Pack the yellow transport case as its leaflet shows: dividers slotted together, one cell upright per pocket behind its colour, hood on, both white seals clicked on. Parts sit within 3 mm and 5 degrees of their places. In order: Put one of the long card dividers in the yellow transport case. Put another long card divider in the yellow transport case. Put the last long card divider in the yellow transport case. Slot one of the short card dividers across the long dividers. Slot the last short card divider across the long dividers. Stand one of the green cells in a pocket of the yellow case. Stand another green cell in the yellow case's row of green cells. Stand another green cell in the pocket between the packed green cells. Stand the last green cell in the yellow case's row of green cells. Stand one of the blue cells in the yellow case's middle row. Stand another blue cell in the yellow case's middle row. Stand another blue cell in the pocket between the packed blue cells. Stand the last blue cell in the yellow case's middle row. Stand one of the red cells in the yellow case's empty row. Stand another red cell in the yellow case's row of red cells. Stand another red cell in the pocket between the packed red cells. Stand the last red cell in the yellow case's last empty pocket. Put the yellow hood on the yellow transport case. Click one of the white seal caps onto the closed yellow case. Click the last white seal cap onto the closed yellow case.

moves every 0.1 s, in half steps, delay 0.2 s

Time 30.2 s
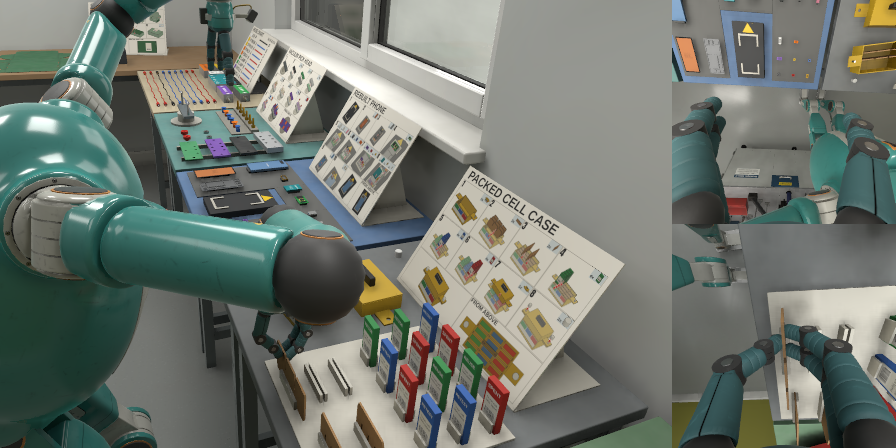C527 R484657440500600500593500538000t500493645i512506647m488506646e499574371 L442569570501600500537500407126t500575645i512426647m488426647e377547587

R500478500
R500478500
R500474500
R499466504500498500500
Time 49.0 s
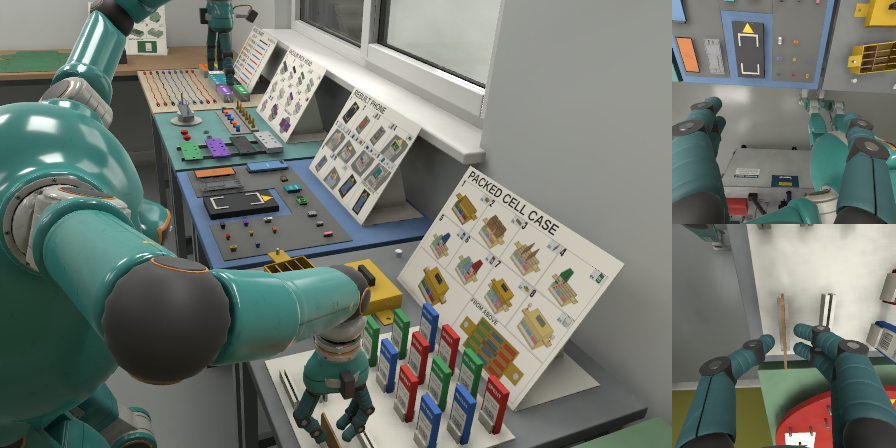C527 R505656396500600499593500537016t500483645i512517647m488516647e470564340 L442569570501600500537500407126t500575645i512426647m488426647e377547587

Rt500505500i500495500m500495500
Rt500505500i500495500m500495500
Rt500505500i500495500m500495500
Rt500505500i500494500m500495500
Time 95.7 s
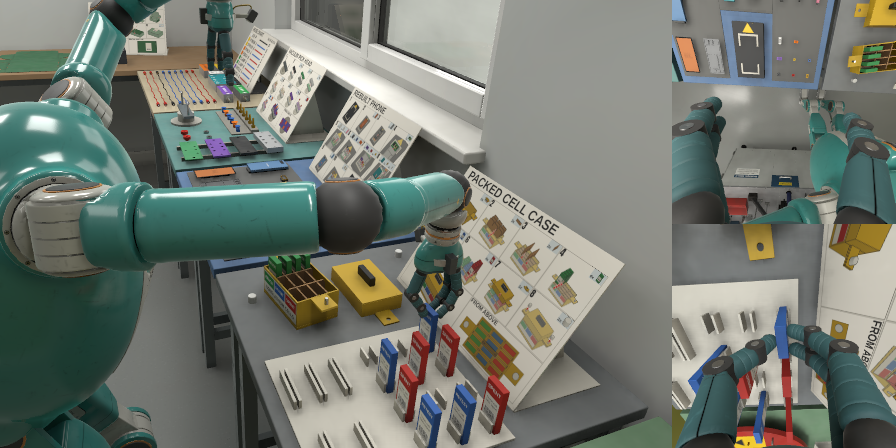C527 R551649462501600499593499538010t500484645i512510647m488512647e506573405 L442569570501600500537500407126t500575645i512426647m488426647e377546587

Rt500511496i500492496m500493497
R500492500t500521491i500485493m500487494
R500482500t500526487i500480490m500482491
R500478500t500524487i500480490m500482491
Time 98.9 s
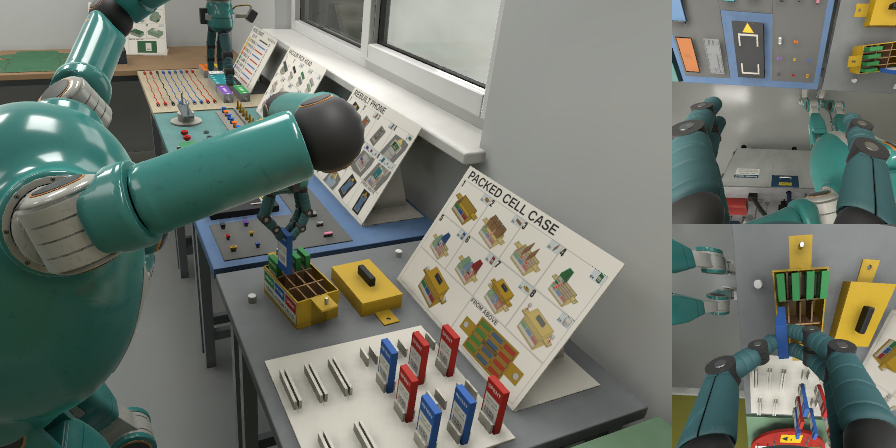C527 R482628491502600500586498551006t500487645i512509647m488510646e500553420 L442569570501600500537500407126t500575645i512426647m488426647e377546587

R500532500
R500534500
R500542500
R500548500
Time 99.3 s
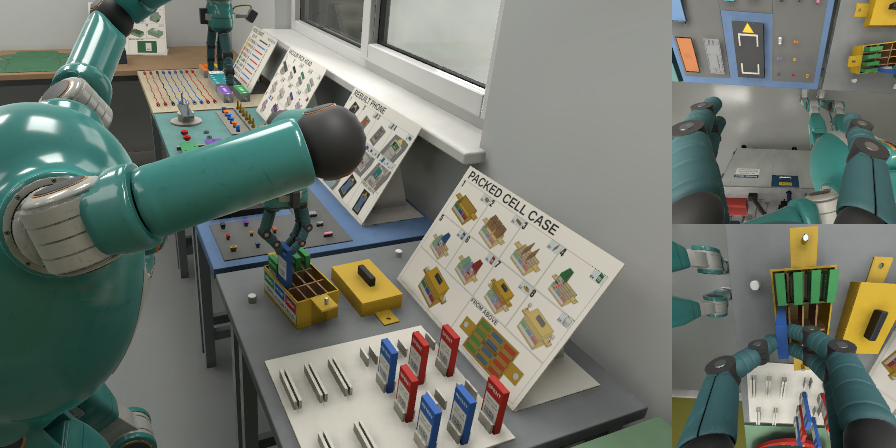C527 R482637491502600500586498551006t500487645i512509647m488510646e501557422 L442569570501600500537500407126t500575645i512426647m488426647e377547587

R500548500
R500538500
R500524500
R500512500
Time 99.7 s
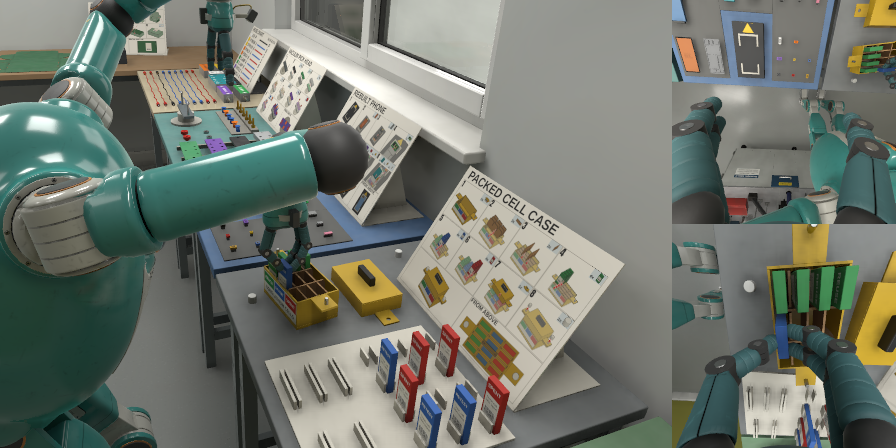C527 R482646491501600500586499551006t500487645i512509647m488510646e502562423 L442569570501600500537500407126t500575645i512426647m488426647e377547587

hold
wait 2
Rt500512495i500489496m500490496
R500502500t500500501i500499500m500499500
Rt500499500i500501500m500501500
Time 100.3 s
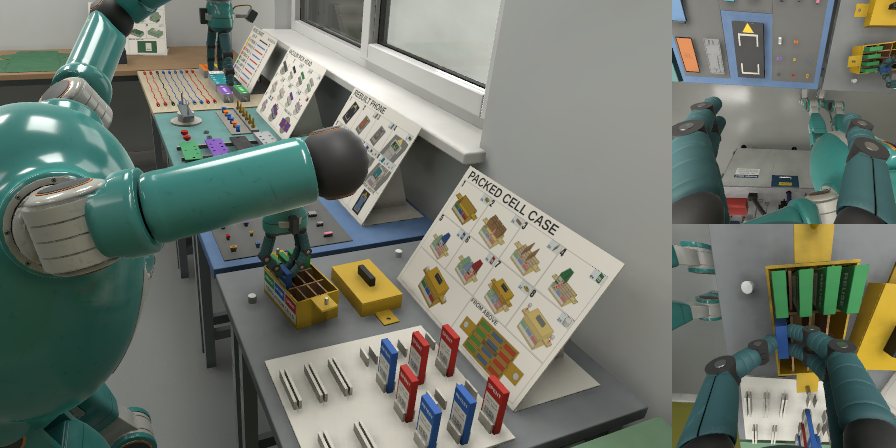C527 R482649491502600501586498551006t500487645i512509647m488510646e502564424 L442569570501600500537500407126t500575645i512426647m488426647e377547587

Rt500498500i500503500m500503500
R500496500t500497499i500504499m500504499
R500490500t500492499i500511499m500510499
R500482500t500486500i500516500m500515500
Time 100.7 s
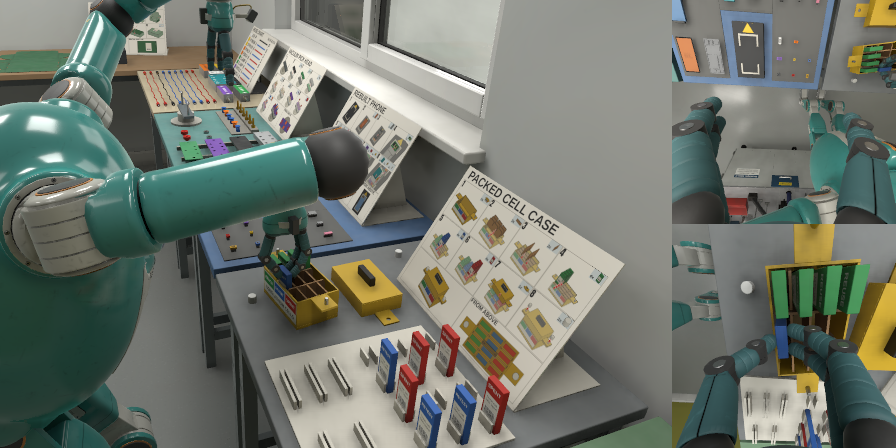C527 R482649491501600501586498551011t500484646i512512647m488512647e502564424 L442569570501600500537500407126t500575645i512426647m488426647e377547587

R501478498500502500500t500490500
R509476490500504500500i500508500
R519476479500504500500
R536480457500506500500t500499500e505482449
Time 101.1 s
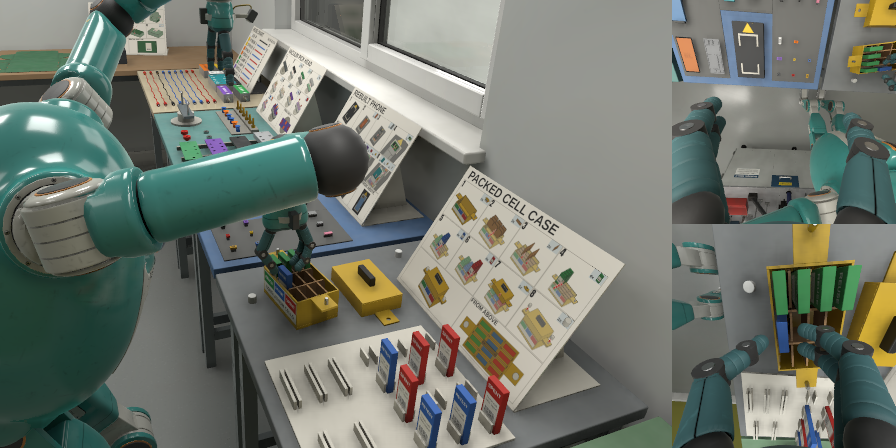C527 R482646491502600501586498551035t500473645i512525647m488525647e502562423 L442569570501600500537500407126t500575645i512426647m488426647e377547587

R554484439500506500500e505482428
R564488428499504502500
R568492421498504501500
R569500419498504499500
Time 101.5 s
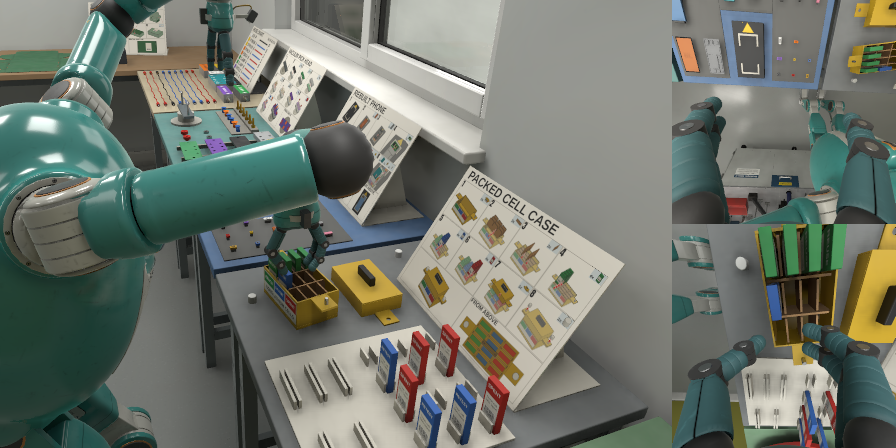C527 R491640480502600501588498547039t500471645i512528647m488528647e503558407 L442569570501600500537500407126t500575645i512426647m488426647e377546587

R568500421498504499500
R568500421498504499500e489500426
R568500422500504500500e486498431
R570500423500504500500e484502435
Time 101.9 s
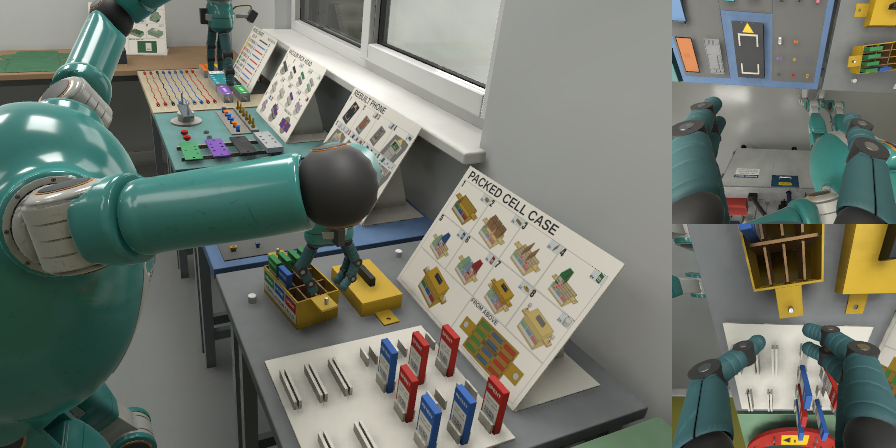C527 R506640462501600500590499544040t500471645i512528647m488528647e502559389 L442569570501600500537500407126t500575645i512426647m488426647e377546587

R568502421500504500500e484506443
R565504424498506499500
R560504433498506499500
R545510449498506499500
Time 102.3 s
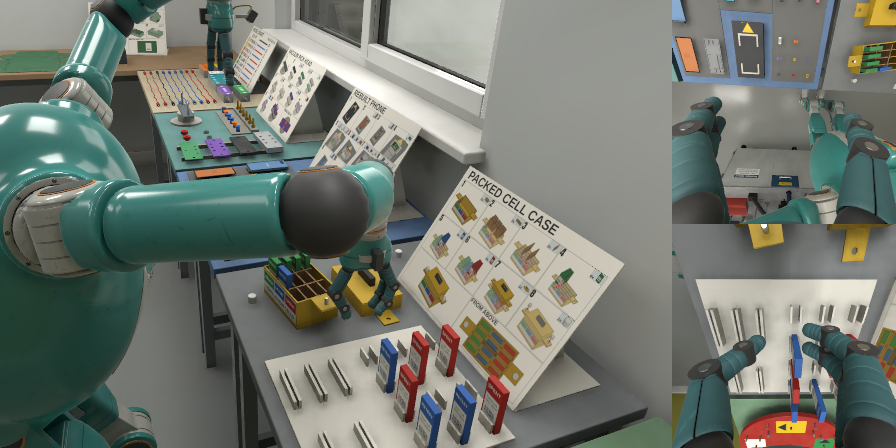C527 R519641447501600500591499542040t500471645i512528647m488528647e499560378 L442569570501600500537500407126t500575645i512426647m488426647e377547587

R528508469500506500500
R513504485
hold
R500500500
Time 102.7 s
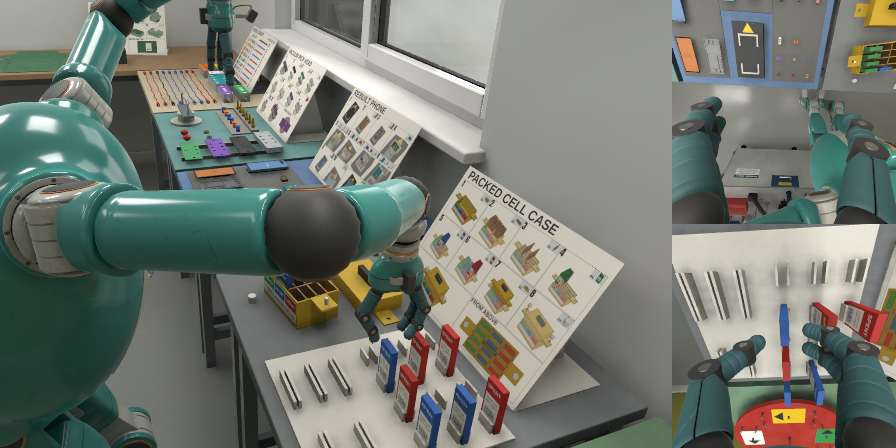C527 R529642435500600499593500537040t500471645i512528647m488528647e497562372 L442569570501600500537500407126t500575645i512426647m488426647e377547587

hold
R500502500t500504500i500496500m500496500
R499514502i500495500m500495500
R498528506t500504500i500495500m500495500
R496532505t500504500i500495500m500495500
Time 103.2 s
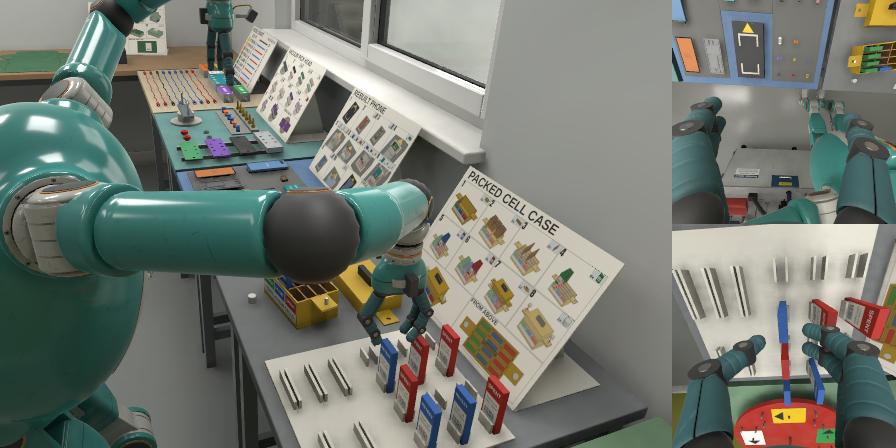C527 R530642435501600499593500537039t500472645i512527647m488527647e497562372 L442569570501600500537500407126t500575645i512426647m488426647e377547587

R498526501t500504500i500495500m500495500
R500516500t500504500i500495500m500495500
Rt500504500i500495500m500495500
Rt500504500i500495500m500495500
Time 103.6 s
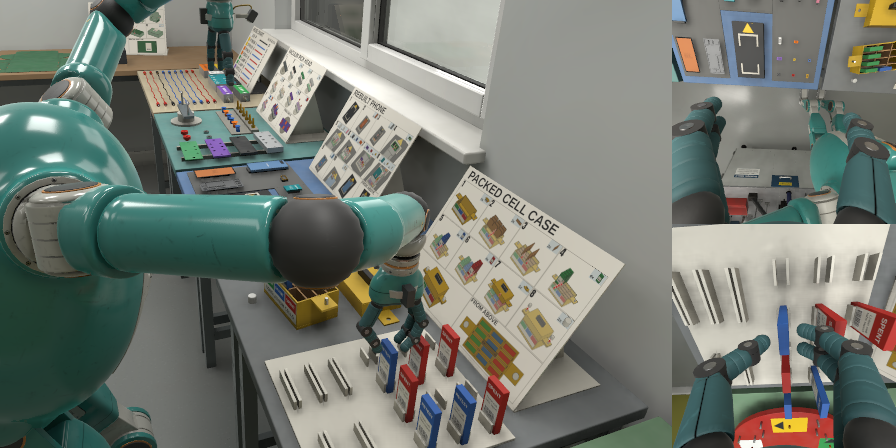C527 R529648436501600499593500537025t500478645i512520647m488520647e498565373 L442569570501600500537500407126t500575645i512426647m488426647e377547587

Rt500504500i500495500m500495500
Rt500504500i500495500m500495500
Rt500504500i500495500m500495500
Rt500504500i500495500m500495500
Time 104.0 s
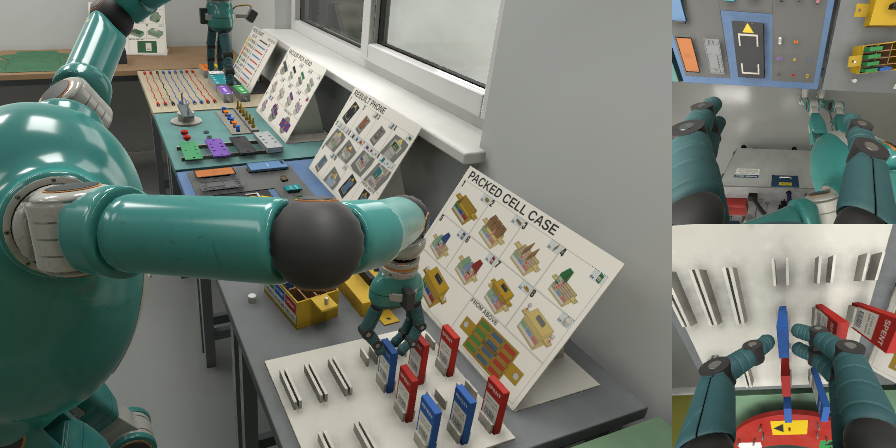C527 R529649436501600499593500537015t500482645i512515647m488515647e498565373 L442569570501600500537500407126t500575645i512426647m488426647e377547587

Rt500504500i500495500m500495500
Rt500503499i500497499m500496499
R500498500t500513494i500490495m500490495
R500492500t500522489i500484492m500483492
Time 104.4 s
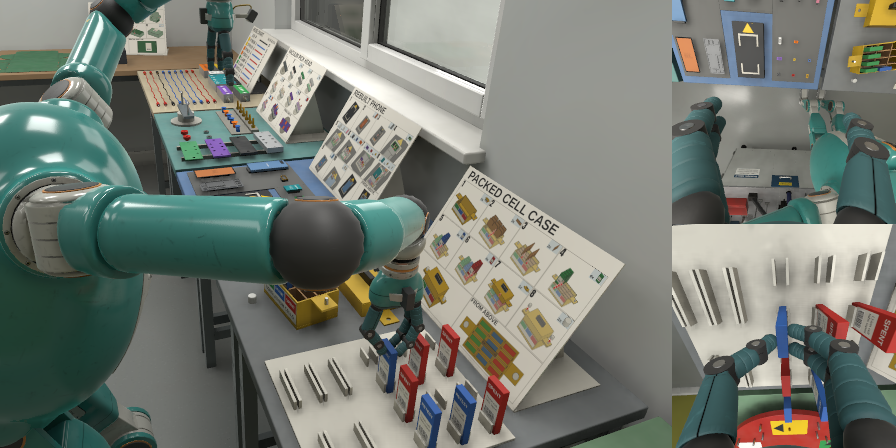C527 R529649436501600499593500537009t500485646i512511647m488511647e498565373 L442569570501600500537500407126t500575645i512426647m488426647e377547587

R500484500t500524487i500482491m500482491
R500480500t500524487i500481491m500481491
R499478502e496486499
R498472501t500523488e496482501
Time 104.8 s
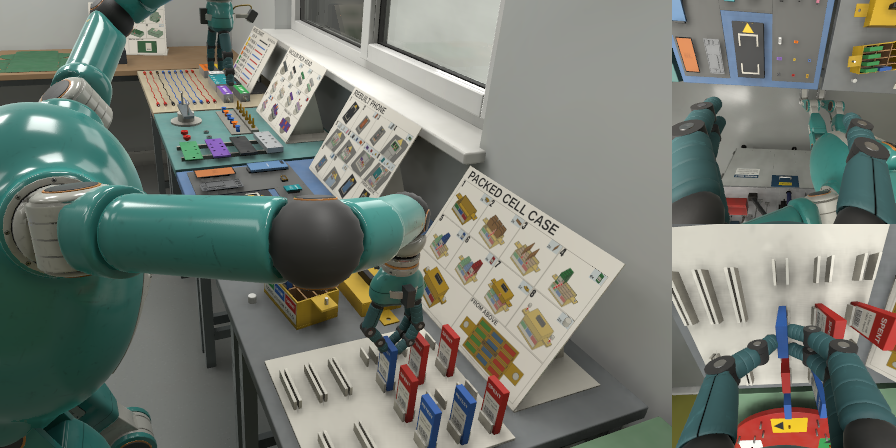C527 R529647435501600499593500537006t500487645i512510646m488510646e497564372 L442569570501600500537500407126t500575645i512426647m488426647e377547587

R498462501
R493444510501496498500
R484430524501494498500
R471430546500492500500
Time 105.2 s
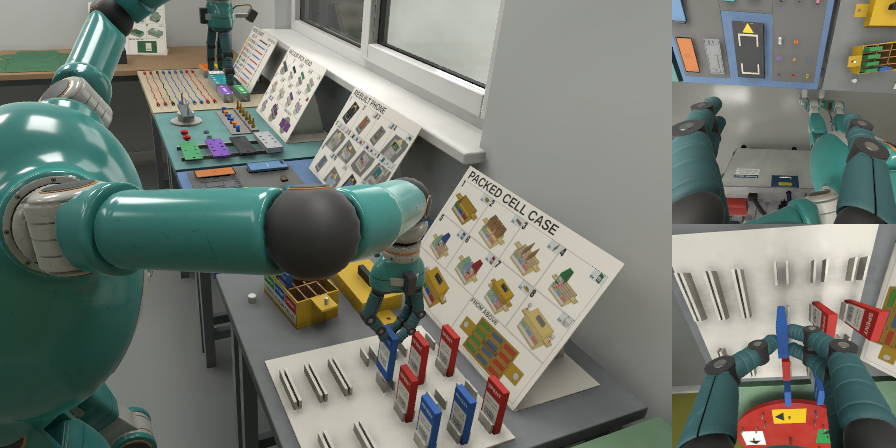C527 R529639436501600499593499538006t500487645i512510646m488510646e496560372 L442569570501600500537500407126t500575645i512426647m488426647e377546587

R459442565500492500500
R451458579500494500500e513474554
R447472584500494500500e514476563
R446486586500494500500e513482567
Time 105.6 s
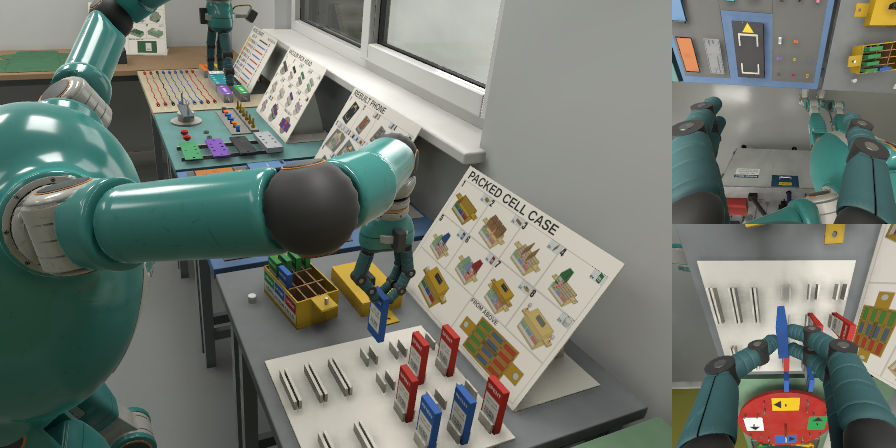C527 R523626445502600500591498542006t500487645i512510646m488510647e497556376 L442569570501600500537500407126t500575645i512426647m488426647e377546587

R446494588
R446498588500496500500
R446500586
R444502587502496499500
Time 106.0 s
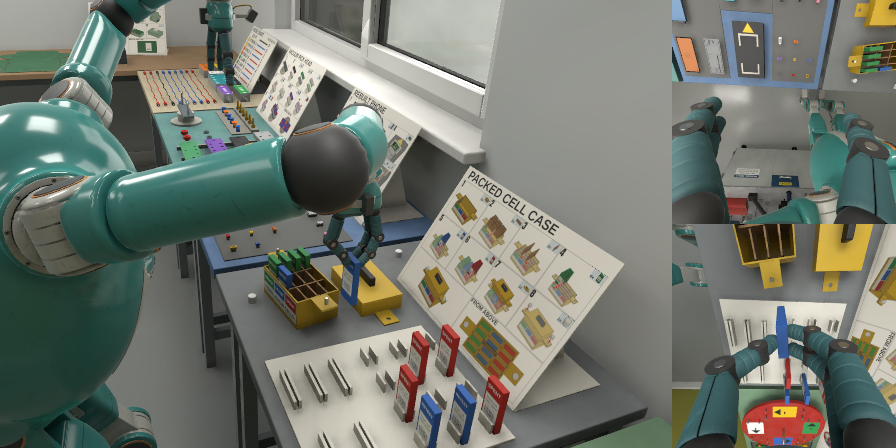C527 R510622466502600499589498546006t500487645i512510646m488510647e500551396 L442569570501600500537500407126t500575645i512426647m488426647e377547587

R445502585502496499500e496492582
R448504582500496500500e492494581
R452504575500494500500e489498578
R466508557502494499500
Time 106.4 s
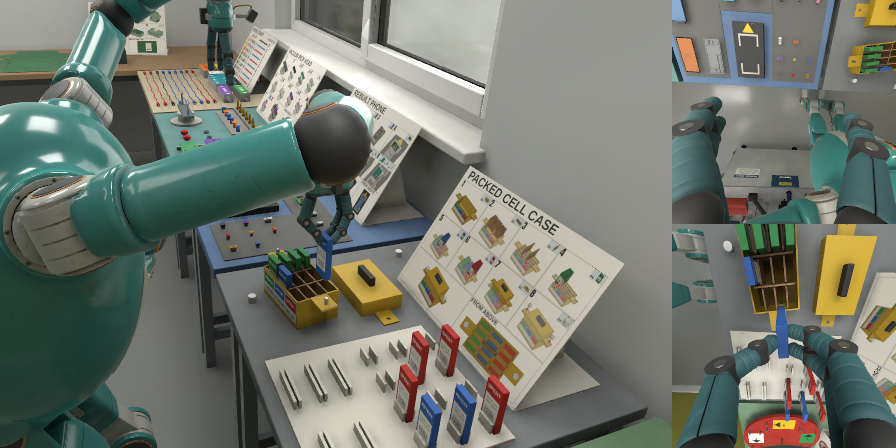C527 R500623483503600500588497548006t500487645i512510646m488510647e500551409 L442569570501600500537500407126t500575645i512426647m488426647e377547587

R479508535502494499500
R489506515
hold
hold
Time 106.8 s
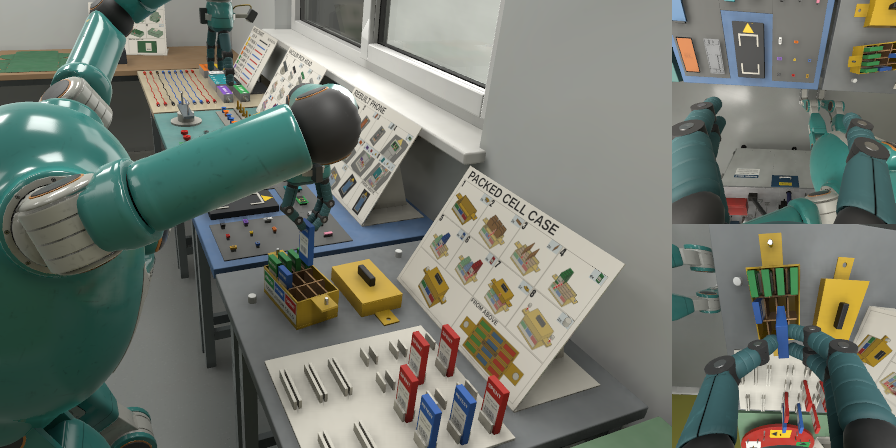C527 R492625496504600500585497552006t500487645i512510646m488510647e498551423 L442569570501600500537500407126t500575645i512426647m488426647e377547587

hold
R504512501
R503526503
R501538502
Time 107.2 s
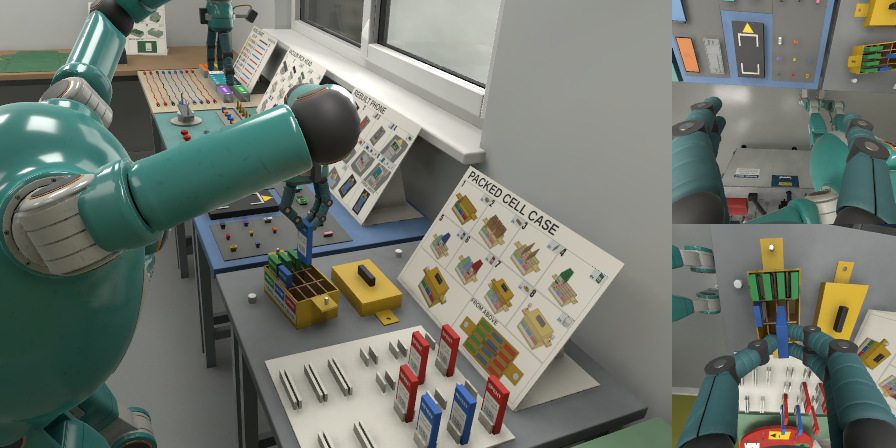C527 R492625496504600501585496552006t500487645i512510646m488510647e498551423 L442569570501600500537500407126t500575645i512426647m488426647e377547587

R502542501
R500538500501500498500
R500532500
R500536500
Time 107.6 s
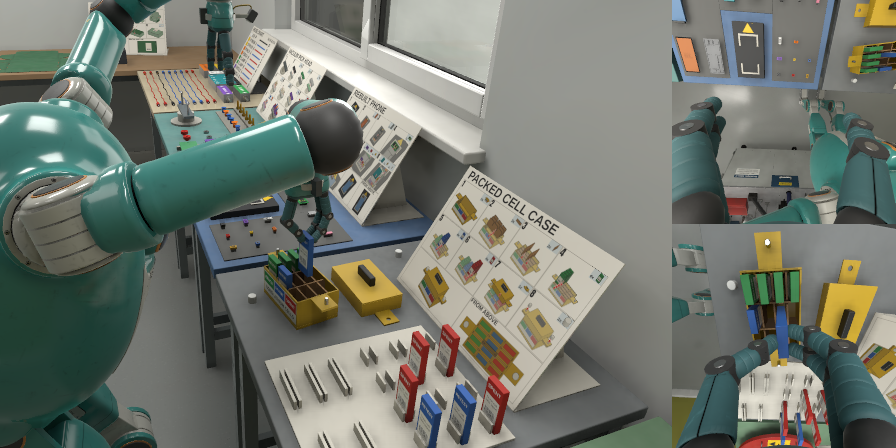C527 R492634497504600501585496552006t500487645i512510646m488510647e500556425 L442569570501600500537500407126t500575645i512426647m488426647e377547587

R501542498
R499546498e504520507
R498546499e501516509
R500538500
